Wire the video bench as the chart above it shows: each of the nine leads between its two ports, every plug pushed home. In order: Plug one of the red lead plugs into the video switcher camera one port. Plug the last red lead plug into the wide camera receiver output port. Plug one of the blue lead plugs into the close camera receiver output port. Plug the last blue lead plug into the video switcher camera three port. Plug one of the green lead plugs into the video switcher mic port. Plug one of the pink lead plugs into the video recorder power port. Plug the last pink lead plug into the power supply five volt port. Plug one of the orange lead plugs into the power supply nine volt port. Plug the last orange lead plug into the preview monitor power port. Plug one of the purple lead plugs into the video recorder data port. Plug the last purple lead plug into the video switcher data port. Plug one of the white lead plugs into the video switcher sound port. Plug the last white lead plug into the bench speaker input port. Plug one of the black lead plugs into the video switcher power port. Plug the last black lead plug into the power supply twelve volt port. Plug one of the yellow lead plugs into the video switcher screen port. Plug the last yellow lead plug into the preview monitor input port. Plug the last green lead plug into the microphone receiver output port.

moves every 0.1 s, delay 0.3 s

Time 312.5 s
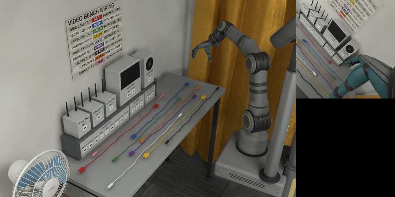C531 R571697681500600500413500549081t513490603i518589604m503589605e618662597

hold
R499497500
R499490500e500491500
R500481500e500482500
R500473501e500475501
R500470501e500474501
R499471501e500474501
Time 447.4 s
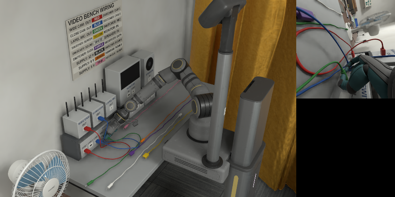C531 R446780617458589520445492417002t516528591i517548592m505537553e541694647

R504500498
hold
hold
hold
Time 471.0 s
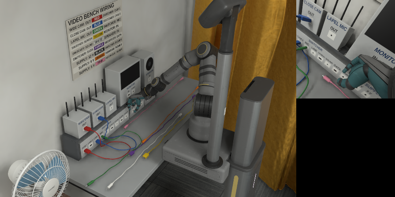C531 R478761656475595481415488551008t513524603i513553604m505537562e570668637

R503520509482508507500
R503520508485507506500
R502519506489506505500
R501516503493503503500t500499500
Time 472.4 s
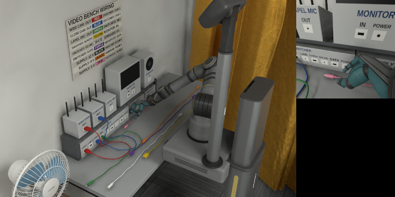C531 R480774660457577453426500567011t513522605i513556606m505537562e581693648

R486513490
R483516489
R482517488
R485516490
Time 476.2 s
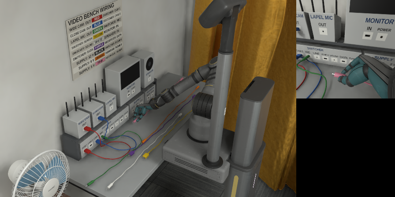C531 R486771648455577454429500570002t513528605i513549606m505537555e587690646

R493527512i501492497
R496518506t501509497i502491497
R498509502t501510497i502490497
Rt500507498i500494498
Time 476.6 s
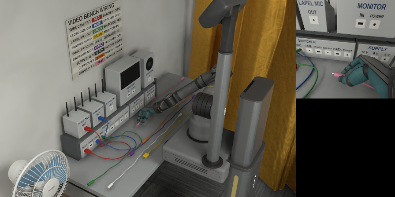C531 R488781654453576456432500573002t514529605i513549606m505537554e591699646

hold
Rm500500501
R500500500500501500500i501493498
hold
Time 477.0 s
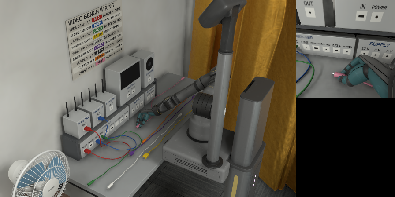C531 R487785655453577456432500573002t514529605i513549606m505537554e590703647

hold
hold
hold
hold
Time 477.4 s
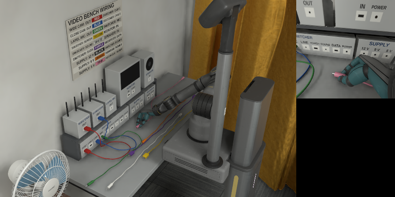C531 R487785655453577457432500574002t514529605i513549606m505537555e590704647

Rt500503499i500497499
Rt501500500i500499500
Rt500499500i500501500
Rt500499500i500502500
Rt500499500
hold
R499498500t499496500i499505500m500500502
R499496500t499497500i499504500m500501503
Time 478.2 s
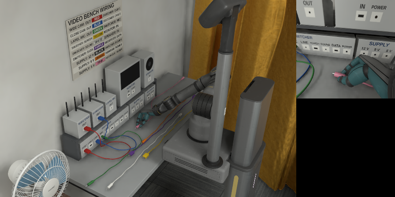C531 R487785655453577457432500574004t514527605i513551606m505537555e590704647

R499491500t499497500m500499505
R500485500i500502499m500499504
R502480499m500499503
R505476497m500500502
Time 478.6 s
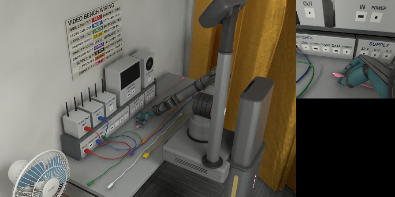C531 R487784655453577456432500574009t513524605i513554606m506538557e590703647

R509476494m500500502
R513479491
R514484491
R512489492
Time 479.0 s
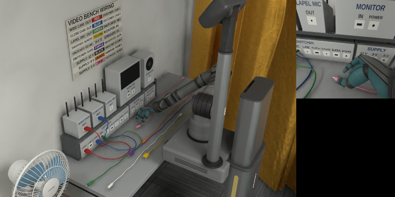C531 R488778654453577457432500574010t513523605i513556605m506536561e591697646

R508494495
R504497498
hold
hold
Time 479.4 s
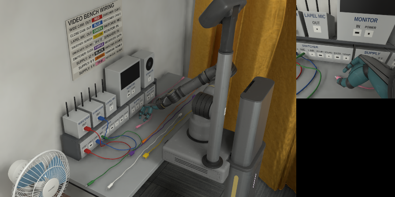C531 R493772651453577457432500574011t513523605i513556605m506536562e595691642

hold
Rt500498500i500501501
Rt500492501i500509502
Rt500480501i500521501
Rt500472499i500527498
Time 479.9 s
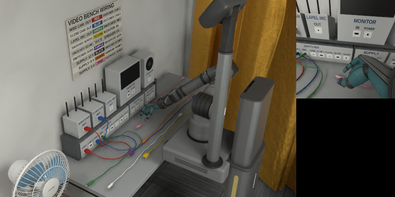C531 R494771651453577457432500574011t513523605i513556605m506536562e596690641

Rt500475498i500522497
hold
Rt500493498
hold
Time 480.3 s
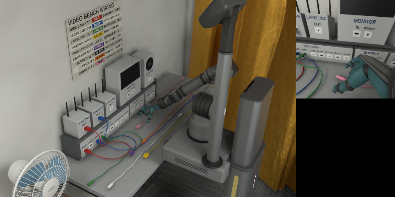C531 R494771651453577457432500574046t513500606i512581606m506536562e596690641

hold
R500498502502499499500t500502501i500498501
R501496505504499497500t500507501
R503492510507498494500t500509499i500496501
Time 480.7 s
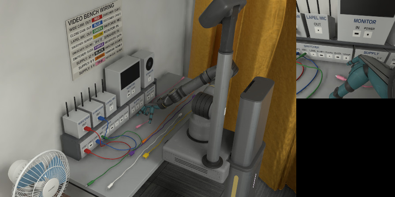C531 R494771651453577457432500574060t513490603i512589604m506536562e596690641

R505488515511498492500t500506500i500494500
R507484520515497490500t500507497i500489493
R508482523517496489500t500507494i500487487
R508482525518495488500i500490488
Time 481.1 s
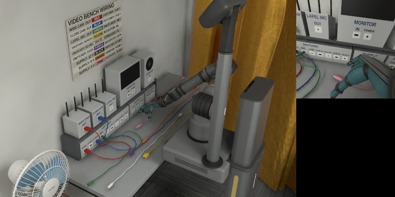C531 R495770653457581460431499572052t512496603i512585605m506536562e595686640

R508482526518495487500t500502494i501491493
R508485526519495487500t495496492i501490498
R508488527519495487500i501490499
R509492528519495488500t499499489i501495500
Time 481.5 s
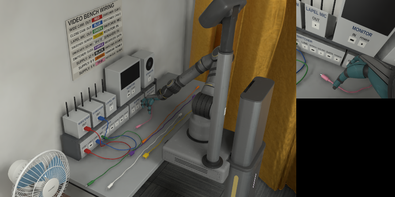C531 R498764661470592476427494568030t517510604i513569593m506536562e588672636

R509495529519495488500t500507493i501496500
R509499529519495488500t500510495
R509501529519495487500t500509497i500498500
R509504528519495487500e477496499
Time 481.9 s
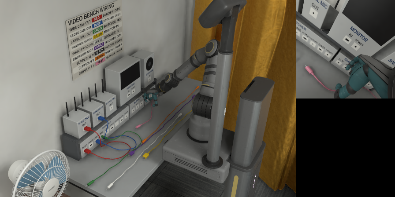C531 R502760672486599497422491562027t513508594i514559592m506536562e578662630

R510507527519495487500
R511511526519495487500t501502500
R511514524519495488500
R510514522518496489500t501503500
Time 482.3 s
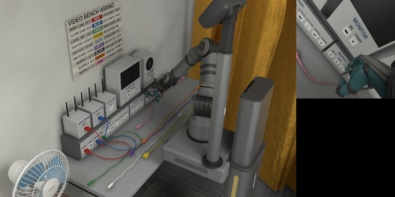C531 R505761682500598519416489554016t513518590i514557592m506536562e570659628

R509512519515497490500t500500499i500498500
R507509514511497492500t500502499i501496499m500500499
R505506510508498494500t500501500i500499500m499500500
Rt500503500i500498499m500500499
